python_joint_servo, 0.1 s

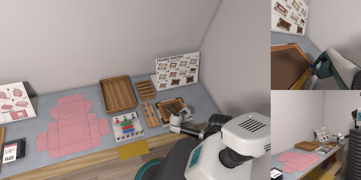R joints -28 18 103 -36 -105 118, 136 -472 68, -15 -35 -93, -37 -85 38, 2, tips 14 35 124, 16 57 126, 7 45 63, -10 43 56, -22 42 51. Torso joints 450. Base. Camera 256 311 1292, 22 -53 -82, -89 -46 6
arm.servo_j([-0.482, 0.308, 1.802, -0.628, -1.825, 2.057])
arm.gripper.move(0.002)
arm.move_thumb(0.014, 0.035, 0.124)
arm.move_index(0.016, 0.057, 0.126)
arm.move_middle(0.007, 0.045, 0.063)
arm.move_ring(-0.010, 0.043, 0.056)
arm.move_little(-0.022, 0.042, 0.051)
torso.move(0.450)
base.move(0.000, 0.000, 0.000)

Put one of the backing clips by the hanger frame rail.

arm.servo_j([-0.477, 0.301, 1.788, -0.632, -1.817, 2.061])
arm.gripper.move(0.000)
arm.move_thumb(0.016, 0.047, 0.121)
arm.move_index(0.017, 0.045, 0.122)
arm.move_middle(0.007, 0.044, 0.063)
arm.move_little(-0.021, 0.042, 0.050)
